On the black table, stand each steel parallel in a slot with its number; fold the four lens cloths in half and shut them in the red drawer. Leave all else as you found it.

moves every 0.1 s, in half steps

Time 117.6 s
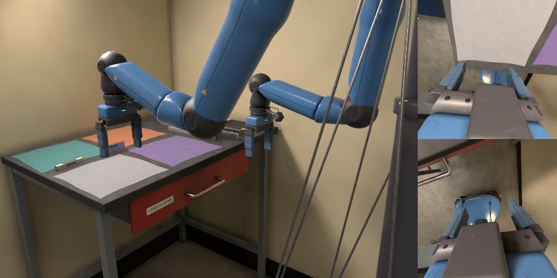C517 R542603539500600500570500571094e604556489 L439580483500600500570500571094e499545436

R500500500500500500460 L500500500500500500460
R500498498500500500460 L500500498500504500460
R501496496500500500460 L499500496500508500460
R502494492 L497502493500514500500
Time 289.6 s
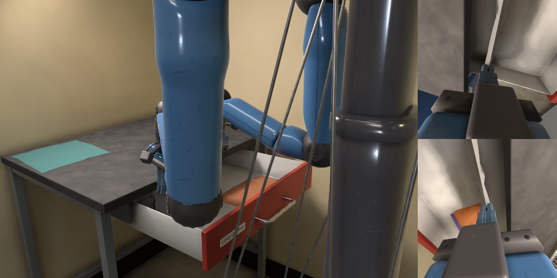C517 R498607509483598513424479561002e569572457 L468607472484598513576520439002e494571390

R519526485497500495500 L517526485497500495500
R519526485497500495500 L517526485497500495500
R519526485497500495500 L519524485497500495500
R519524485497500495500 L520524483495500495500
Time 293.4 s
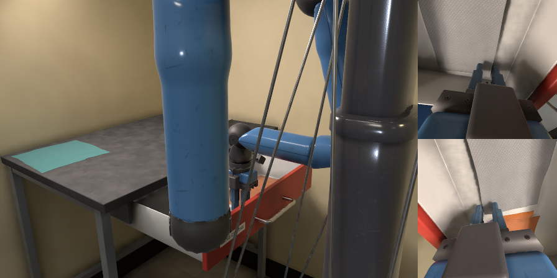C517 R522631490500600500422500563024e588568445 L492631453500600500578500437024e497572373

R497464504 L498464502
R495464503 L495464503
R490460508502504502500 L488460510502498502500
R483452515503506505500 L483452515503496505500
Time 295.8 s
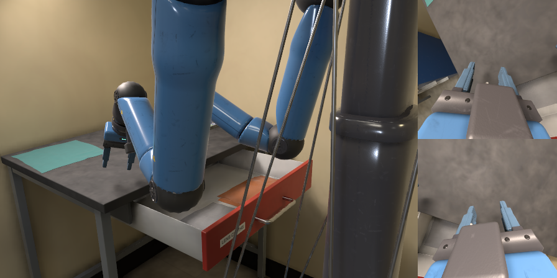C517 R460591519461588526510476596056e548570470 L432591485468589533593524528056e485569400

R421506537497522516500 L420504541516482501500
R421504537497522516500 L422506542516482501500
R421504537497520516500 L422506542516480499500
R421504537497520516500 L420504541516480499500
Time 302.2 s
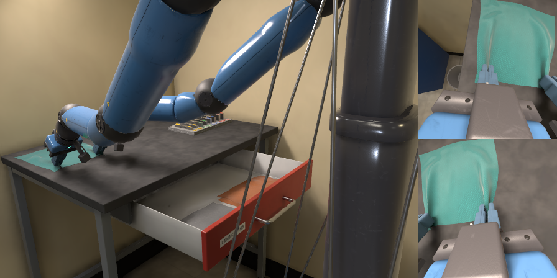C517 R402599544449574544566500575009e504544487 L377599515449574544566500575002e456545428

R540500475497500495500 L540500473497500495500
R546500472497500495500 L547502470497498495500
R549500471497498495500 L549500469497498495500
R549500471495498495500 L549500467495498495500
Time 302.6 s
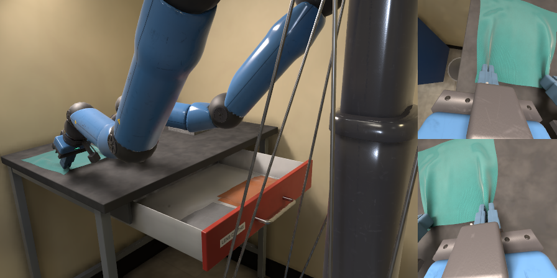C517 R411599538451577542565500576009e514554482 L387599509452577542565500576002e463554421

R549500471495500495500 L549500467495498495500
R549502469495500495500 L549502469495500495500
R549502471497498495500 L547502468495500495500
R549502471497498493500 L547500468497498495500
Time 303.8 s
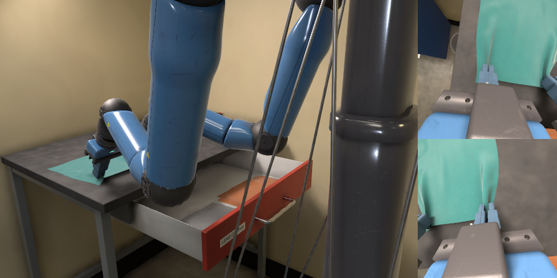C517 R444599517460586532563501577009e540568470 L420599487460586533563500577002e482568401

R544500474497498493500 L543502470495500495500
R539502477497500493500 L538502473497498495500
R532504484 L529502479496498497500
R523504488498500498500 L522504484496500497500
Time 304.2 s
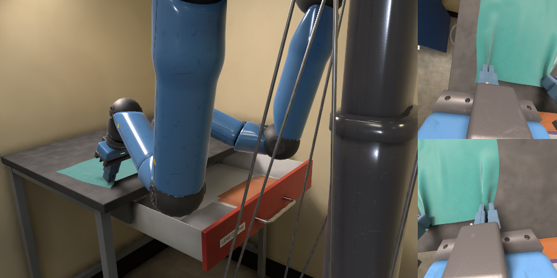C517 R453600512463588530563500578009e547570467 L428600481463588530563500578002e487570396

R516504489498500498500 L517506487
R516508491 L513508488498500500500
R514508493498500498500 L510508490498500500500
R509508494 L508506491
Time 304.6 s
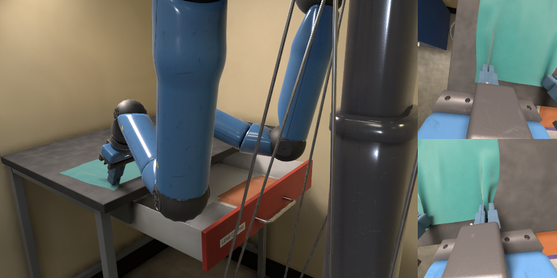C517 R456601509464589528563501578009e550571466 L432601479464589529563500578002e488570393

R507506497 L503504494498500500500
hold
L498502500
hold
R502502502500500498505 L498502498498500500506
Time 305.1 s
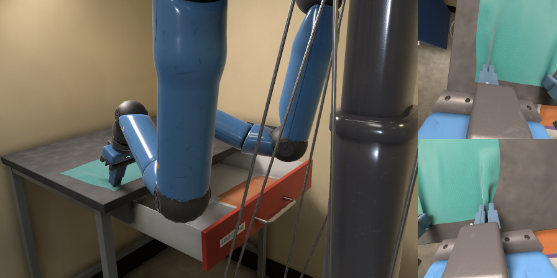C517 R457602508464589528563501578009e551571466 L432602478465589529563500578002e489571393

R501502504 L496502497
R503502507500500498510 L495500495500498500509
R505502507 L493500493
R503502507500502500497 L495502495500500500514
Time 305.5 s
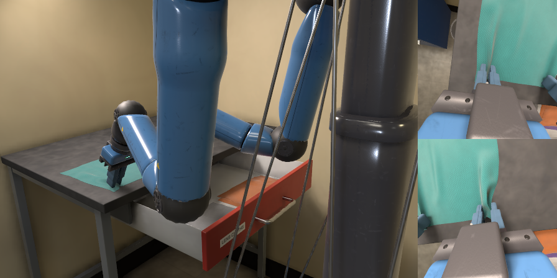C517 R458602509464589528562500578019e551571466 L432602477465589528562500578011e489571392

R503502507 L496500497
R505502507502500500503 L494500497500500500506
R505502507 L494500497
R503502505500500498511 L496500497500500502506
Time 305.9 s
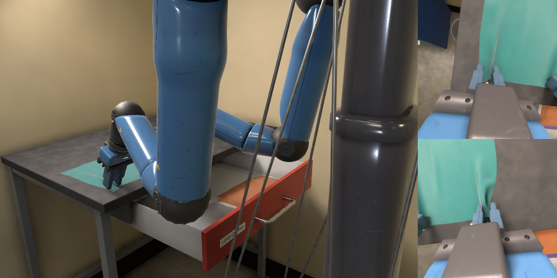C517 R458602510464589529563500578016e551571466 L431602476465589529563499578022e489571392

R503502505 L497500495
R503502507500500500515 L495500495498500500505
R503502505 L495500495
R503500505500500500505 L497500495500500500506
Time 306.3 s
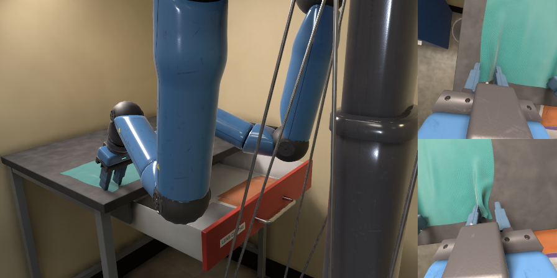C517 R459602511464589528563500578034e552571466 L430602475465589528563500578033e489571392

R503500505 L497500495
R503502505500500500506 L496500497500500500505
R503500505 L497500495
R503500505500500500505 L497500495500500500506
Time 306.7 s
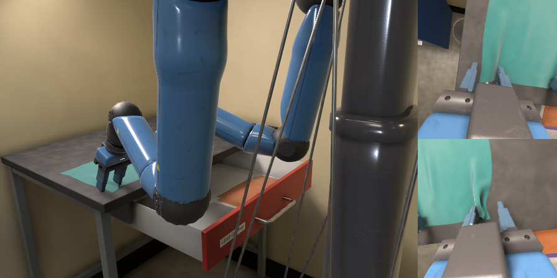C517 R460602512464589528563500578045e552571466 L429602474465589528563500578044e489571391

R503500505 L497500495
R503500505 L496500497
L496500497
hold
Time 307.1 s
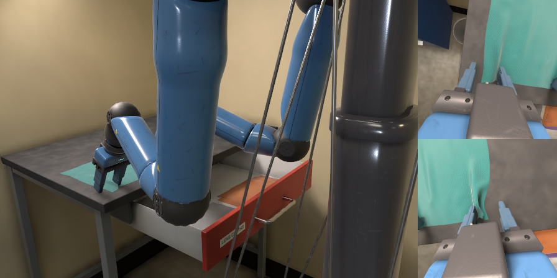C517 R461602513464589528563501578050e552571466 L429602473465589528563500578050e489571391

hold
hold
R498486502500500498500 L498486502
R495474503 L497472504498500498500
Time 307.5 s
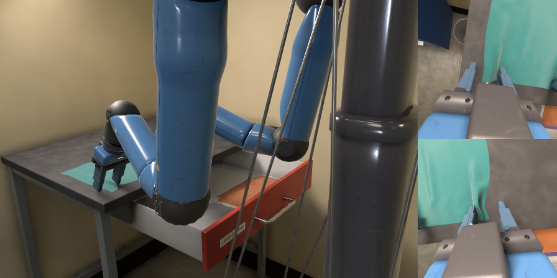C517 R460600513465589528563500578050e552571466 L428600473465589528563500578050e488571391

R491470506498496498500 L493468507498504498500
R490474508499492496500 L490472510496508499500
R488482508500484492500 L490482510492516498500
R489492506500474490500 L492492511490526498500
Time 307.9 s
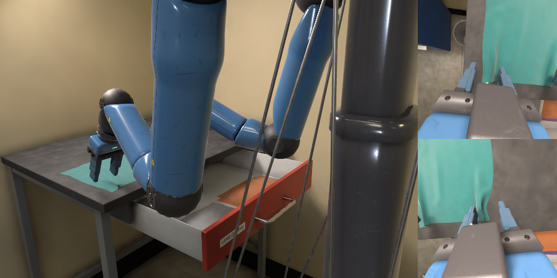C517 R458595515466591524555498584050e546570469 L426595476469591527570502571050e485570396

R487496506502468490500 L492498511490532498500
R486498507502466490500 L489498512490534500500
R486498509500464488500 L487500512488536500500
R484500509500464488500 L487500514488536498500
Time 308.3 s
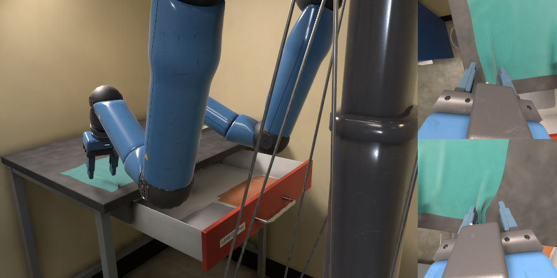C517 R455595517469594516530493595050e541568473 L424595478477594527587507549050e481568400

R484500509502466488500 L487500514488534498500
R484500509502466490500 L489500512490534500500
R486500509500466490500 L487498512490534500500
R488500510500466488500 L487498512488536498500
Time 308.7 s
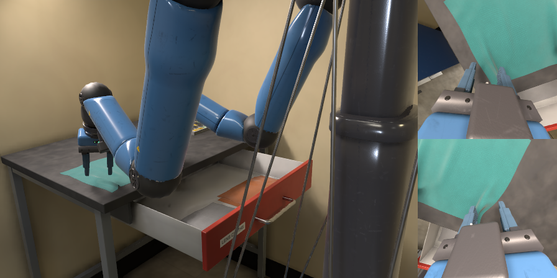C517 R451595519473596509503491600050e534566477 L421595481485596524597509524050e475565406

R486498509502464488500 L487500512488536498500
R484498509502464488500 L487500512488534500500
R484500509500466490500 L487500512490534500500
R488500510500466490500 L487500512490534498500
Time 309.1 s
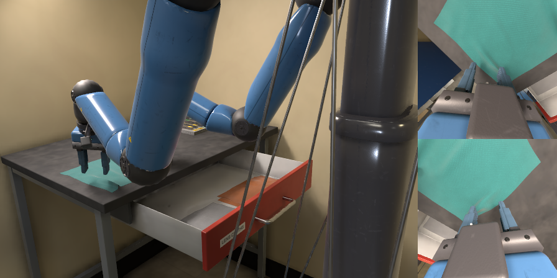C517 R448595521480598504475491596050e527562481 L418595484492598518599509496050e470561412

R488498510502466488500 L487498512488534498500
R486498511502466488500 L487498512488534500500
R486500511502466488500 L486500509490534500500
R486500511502466490500 L486500509490534500500
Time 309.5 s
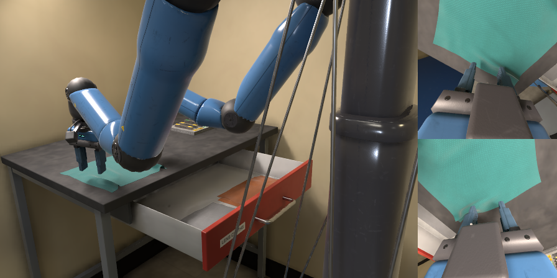C517 R445595524489599501449493586050e520557485 L415595487497599511595507468050e465556418

R486498509500464490500 L486498511488534500500
R488498510500466488500 L487498512488534498500
R488498510502468490500 L488498510490532498500
R488498508502472492500 L488498508492530500500
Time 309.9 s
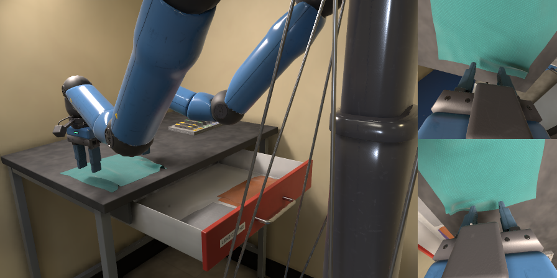C517 R442595526497600499428498570050e514552488 L412595489500600503583502445050e460550424

R493498507502478492500 L493498507494522501500
R495498505501486494500 L495498505496514499500
R498498502500494498500 L498500502498506500500
R500500500
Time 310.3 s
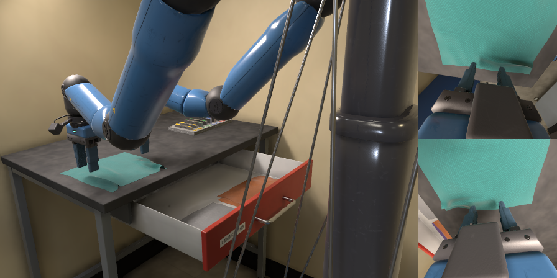C517 R441595527500600500422500563050e510549490 L411595490500600500578500437050e459547427

L502498500500500500500
hold
L500500500
hold
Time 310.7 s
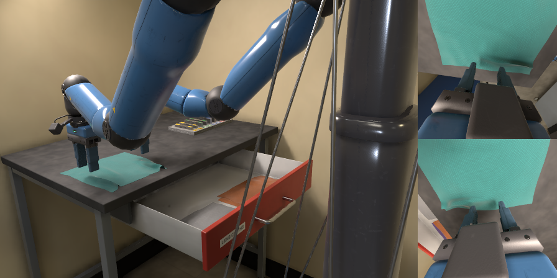C517 R441595527500600500422500563050e511549490 L411595490500600500578500437050e459547427

R502506500500500500510 L502506500500500500510
R504516501 L504516501
R506524503 L506524501
R506524503 L506524503
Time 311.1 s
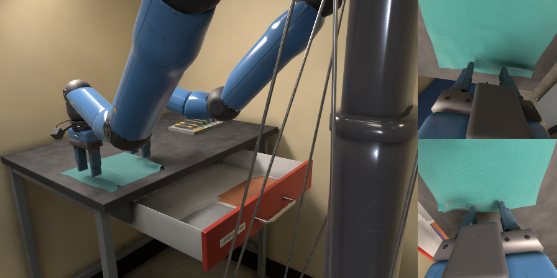C517 R442599528500600500422500563058e511549490 L412599490500600500578500437060e459548427

R504520501 L504520503
R502514500 L502512500
R500510500 L502510500
R500508500 L500508500
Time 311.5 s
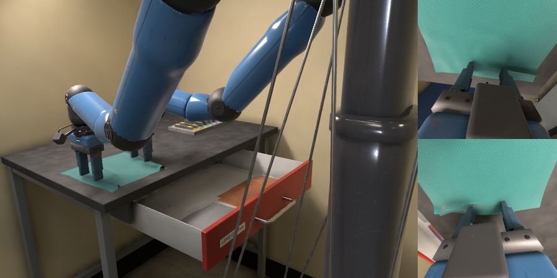C517 R442602528500600500422500563060e512550489 L412602491500600500578500437060e460548427

R500508500 L500508500
R500508500 L500508500
R500506500 L500506500
hold
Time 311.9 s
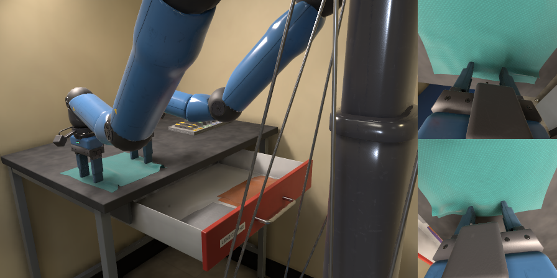C517 R442603528500600500422500563060e512550489 L412603491500600500578500437060e460548427

L500502498
hold
L500502500
R500502500500500500490 L500502500500500500490
R500502500500500500490 L500502500500500500490
R500502500500500500490 L500502500500500500490
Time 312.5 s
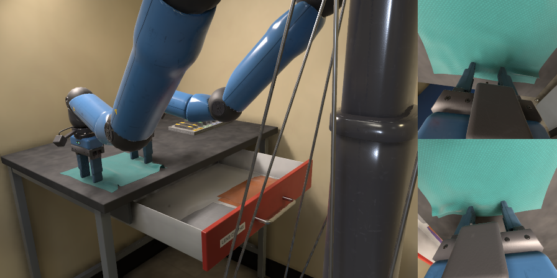C517 R442603528500600500422500563059e512550489 L412603490500600500578500437050e460548426

hold
hold
hold
R500502500500500500490 L500502500500500500490
R500502500500500500490 L500502500500500500490
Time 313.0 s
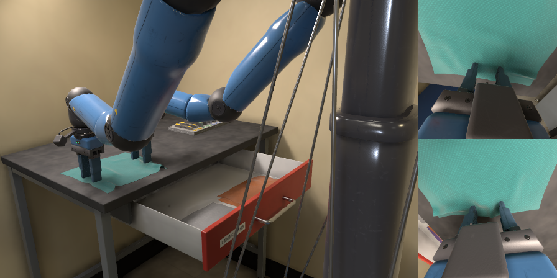C517 R442603528500600500422500563051e512550489 L412603490500600500578500437041e460548426

R500502500500500500490 L500502500500500500504
R500502500500500500493
R500502500500500500504
hold
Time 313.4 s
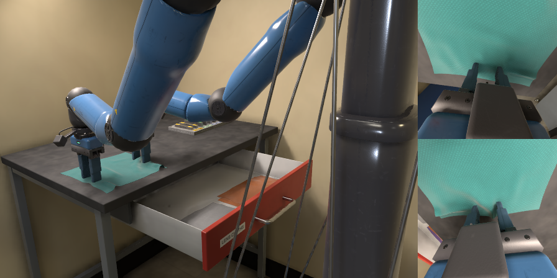C517 R442603528500600500422500563041e512550489 L412603490500600500578500437042e460548426

hold
hold
R500502498500500500490 L500502500500500500490
R500502500500500500490 L500502500500500500490
R500502500500500500490 L500502500500500500490
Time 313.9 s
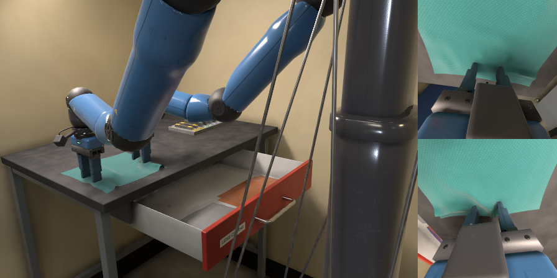C517 R442603528500600500422500563037e512550489 L412603490500600500578500437044e460548426

hold
R500502500500500500503
hold
hold
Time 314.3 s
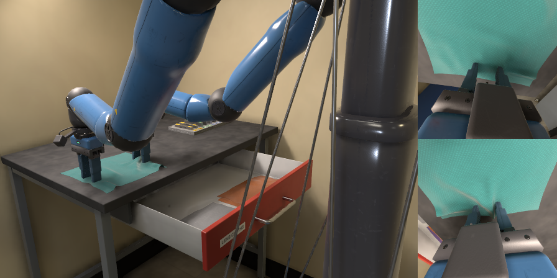C517 R442603528500600500422500563038e512550489 L412603490500600500578500437035e460548426

hold
L500502500500500500503
hold
R502502498500500500490 L500502500500500500492
R502502498500500500490
R500502500498500500490
